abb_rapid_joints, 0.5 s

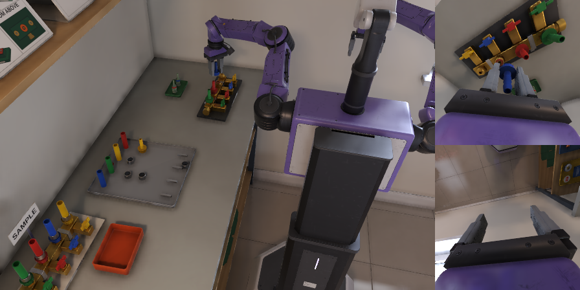R joints 136 10 54 68 106 107 -171, 544 -59 291, 0 0 -100, 0 100 0, 94. L joints 116 -2 -67 74 86 -93 15, 505 546 141, -2 0 -100, -76 65 2, 34. Torso joints 736. Base. Camera -910 156 1046, 71 19 -68, 26 -97 -1
T_ROB_R: MoveAbsJ [135.5,10.1,54.3,68.4,105.9,107.2,-171.3], vmax, fine, tool0;
T_ROB_R: g_MoveTo 94.0;
T_ROB_L: MoveAbsJ [115.5,-2.2,-66.6,74.3,85.6,-93.1,14.6], vmax, fine, tool0;
T_ROB_L: g_MoveTo 34.4;
Set_torso [736.1];
Set_base [0.0,0.0,0.0];

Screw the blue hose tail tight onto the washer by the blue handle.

T_ROB_L: MoveAbsJ [111.2,-0.3,-64.8,69.0,86.8,-90.8,18.6], vmax, fine, tool0;
T_ROB_L: g_MoveTo 24.5;
Set_base [0.1,0.0,0.0];
